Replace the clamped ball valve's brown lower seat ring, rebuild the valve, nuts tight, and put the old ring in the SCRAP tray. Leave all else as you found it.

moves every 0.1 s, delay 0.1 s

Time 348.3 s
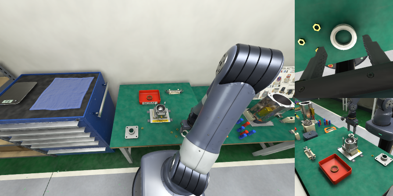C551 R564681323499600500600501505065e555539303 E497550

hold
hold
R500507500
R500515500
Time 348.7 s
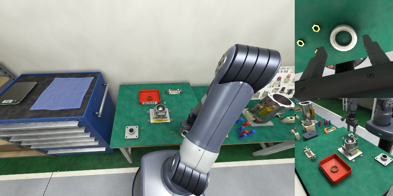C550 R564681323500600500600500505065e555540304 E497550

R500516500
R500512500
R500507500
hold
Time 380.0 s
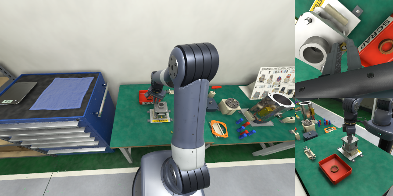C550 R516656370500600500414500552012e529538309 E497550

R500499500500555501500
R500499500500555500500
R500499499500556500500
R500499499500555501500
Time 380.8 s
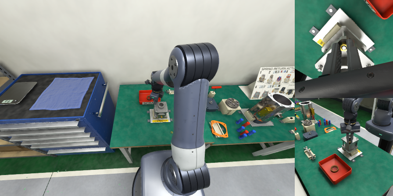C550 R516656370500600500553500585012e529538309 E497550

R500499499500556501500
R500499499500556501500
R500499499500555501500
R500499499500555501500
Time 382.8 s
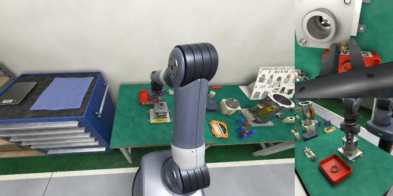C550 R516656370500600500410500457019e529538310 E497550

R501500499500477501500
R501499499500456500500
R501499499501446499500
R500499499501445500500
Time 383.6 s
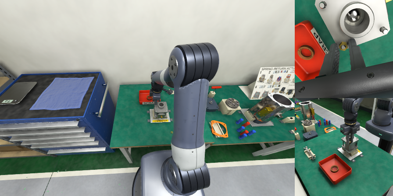C550 R516656370500600500504500400019e529538310 E497550

R500499499500444499500
R500500499500445499500
R501500499500445500500
R501499499500444500500
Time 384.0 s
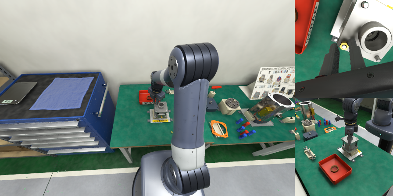C550 R516656370500600500577500436019e529538310 E497550

R501499499500444500500
R500499500500444500500
R500500500500445500500
R501500499500445499500
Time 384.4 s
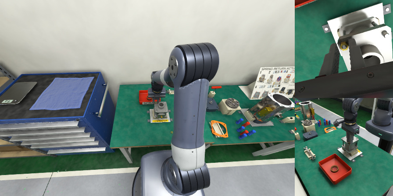C550 R516656370499600500599501515019e530538310 E497550

R501500499500444499500
R500499499500444500500
R500499499500444500500
R501499499500445500500
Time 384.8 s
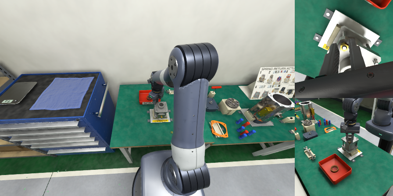C550 R516656370500600500556500583019e529538310 E497550

R501500500500445500500
R501500500500444500500
R501499499500445500500
R501499499501446500500
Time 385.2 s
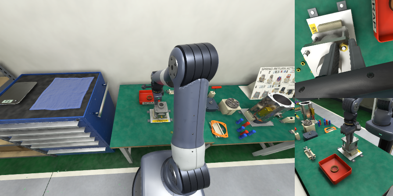C550 R516656370500600500476500597019e529538310 E497550

R500499499501452500500
R500499499500460500500
R501499500500477500500
R501500500
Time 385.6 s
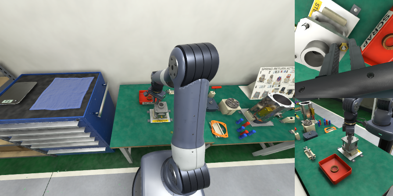C550 R516656370499600500418500557019e529538310 E497550

R500500499500499500500
R500500499500500500490
hold
hold
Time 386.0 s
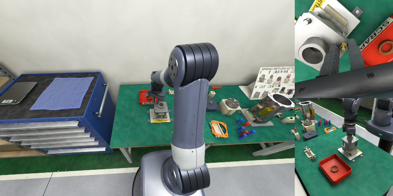C550 R516656370500600500414500551015e529538310 E497550

hold
hold
R500499500500500500497
R500499500500500500497
R500499500501500500506
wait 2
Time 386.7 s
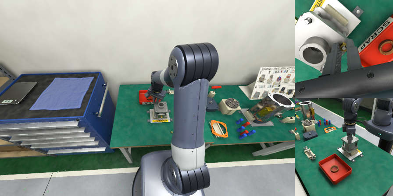C550 R516656369500600500414500551012e529538310 E497550

hold
R500499500500523500500
R500499500500547501500
R500499500500555501500
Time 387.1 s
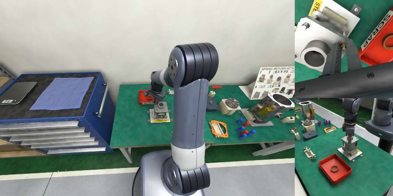C550 R516656370500600500428500570012e529538310 E497550

R500499500500556500500
R500499500500556500500
R500499499500555501500
R501499499500555501500
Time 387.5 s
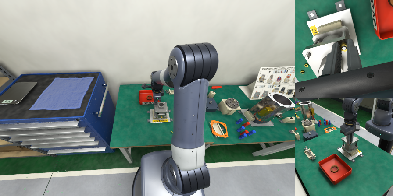C550 R516656370500600500504500600012e529538310 E497550

R501499499500555500500
R500499499500556500500
R500499499500556501500
R500499499500555501500
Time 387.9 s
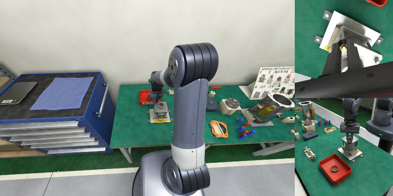C550 R516656370500600500576500565012e529538310 E497550

R500499499500556501500
R500499499500556500500
R500499498500556501500
R500499498500556501500
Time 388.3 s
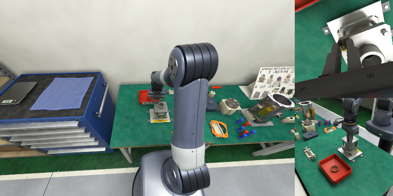C550 R516656370500600500599500487012e529538310 E497550

R500499498500555501500
R499499499500555501500
R499499499500556501500
R499499499500556501500
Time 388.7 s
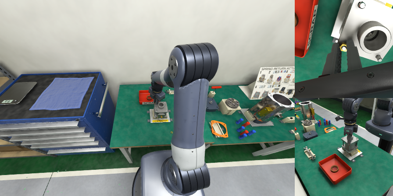C550 R516657370500600500557500418012e529538310 E497550

R499499499500556501500
R499499499500555501500
R499499499500555501500
R499499499500556501500
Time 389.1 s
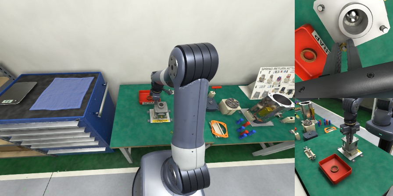C550 R516657370500600500478500403012e529538310 E497550

R499499500500555501500
R499499500501549500500
R499499500501539500510
R499499500500523501507
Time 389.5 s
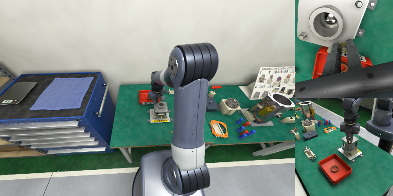C550 R516657370500600500416500446012e529538310 E497550

hold
hold
R501500499501496500500
R501500499501477500500
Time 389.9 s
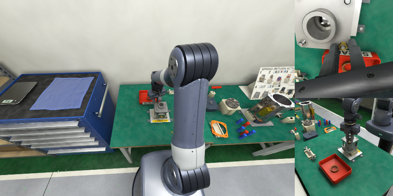C550 R516656370499600500410499457019e529538310 E497550

R501499499500456500500
R501499500500446499500
R500500500500444499500
R500500499500445500500
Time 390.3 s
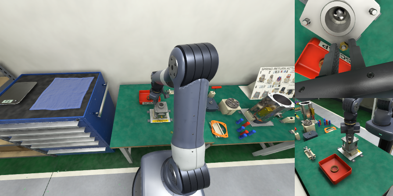C550 R516657370500600500455500411019e529538310 E497550

R501499499500445500500
R501499499500445500500
R500499499500444500500
R500500499500445500500
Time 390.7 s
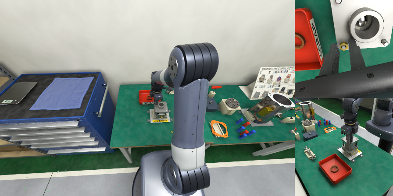C550 R516657370500600500535500406019e529538310 E497550

R501500500500445500500
R501499500500445500500
R501499499500444500500
R501499499500444499500
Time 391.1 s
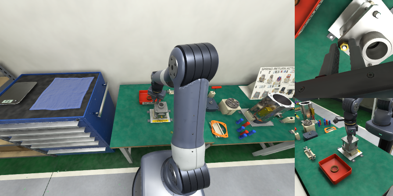C550 R516656370499600500593501463019e529538310 E497550

R501500499500444499500
R500500500500444500500
R500500499500445500500
R501499499500445500500
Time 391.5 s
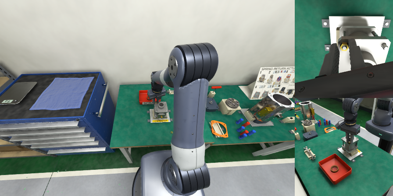C550 R516657370500600500590500544019e529539310 E497550

R501499499500444500500
R500499500500445500500
R500499500500444500500
R501500499500444500500
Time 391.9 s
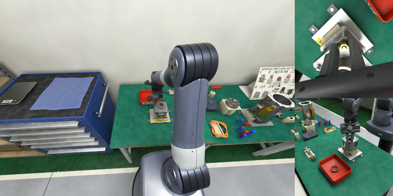C550 R516656370500600500528500596019e529538310 E497550

R501500499501445500500
R501500499501445500500
R500499499500446499500
R500499500500451499500
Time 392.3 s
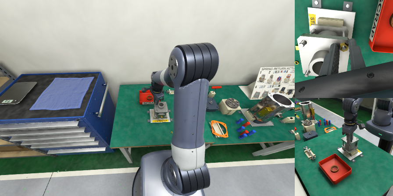C550 R516657370499600500448500585019e529538310 E497550

R500499500500460500500
R501499499500477500500
hold
hold
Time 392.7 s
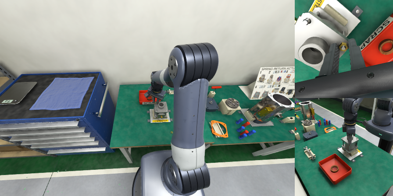C550 R516656370500600500414500551019e529538310 E497550

R501500499500500500490
hold
hold
hold
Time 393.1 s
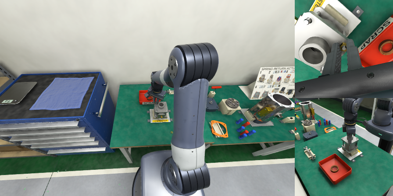C550 R516657369500600500414500551013e529538310 E497550

hold
R500499500500500501497
R500499500500500501497
R500499500501500500506
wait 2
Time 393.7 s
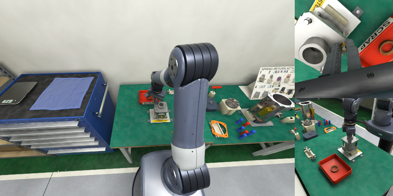C550 R516657369500600500414500551013e529538310 E497550

hold
R500500500500524500500
R500500500500547501500
R500500500500554501500
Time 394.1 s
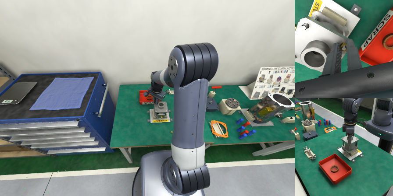C550 R516657370500600500429500570012e529538310 E497550

R500500500500555501500
R500500500500555500500
R500500499500556500500
R500500499500556501500
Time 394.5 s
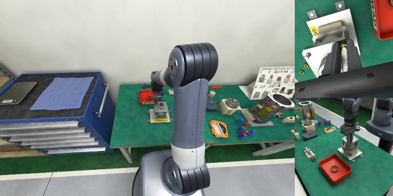C550 R516657370500600500504500600012e529538310 E497550

R500500499500555501500
R501500499500556500500
R500500499500556500500
R500500499500556501500
